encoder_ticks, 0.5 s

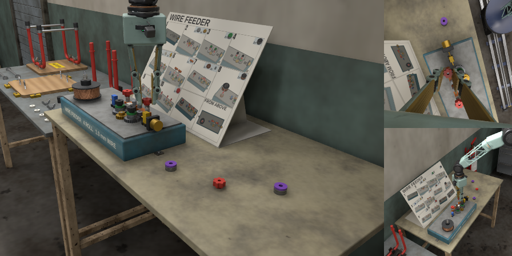R joints -19 47 86 0 47 -44, 862 290 968, 0 0 -100, -89 46 0, 28. Torso joints 157. Base. Camera 309 -644 1308, 57 73 -38, 79 -61 1
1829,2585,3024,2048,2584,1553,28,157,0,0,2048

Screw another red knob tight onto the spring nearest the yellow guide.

1830,2586,3023,2050,2586,2087,0,157,0,0,2048
